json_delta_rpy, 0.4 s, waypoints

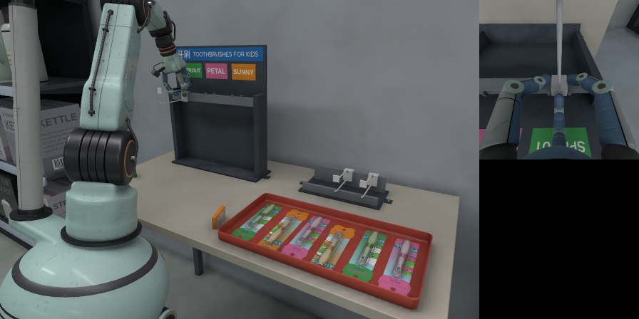R 513 282 308, 33 1 -95, 47 86 17, 31, tips 0 -23 147, 20 11 147, -21 12 144. Base. Camera -430 -619 493, 78 53 -34, 55 -83 -3

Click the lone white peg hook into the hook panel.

{"arm": {"position": {"x": 0.3, "y": 0.1, "z": -10.9}, "rotation": {"roll": -0.4, "pitch": 1.9, "yaw": 0.1}, "grip": 0.29, "thumb": {"thumb_x": 0.0, "thumb_y": -6.0, "thumb_z": 0.0}, "index": {"index_x": 5.0, "index_y": 3.0, "index_z": 0.0}, "middle": {"middle_x": -4.9, "middle_y": 2.5, "middle_z": 4.9}}, "base": {"forward": -0.1, "left": -0.1, "turn_left": 0.0}}
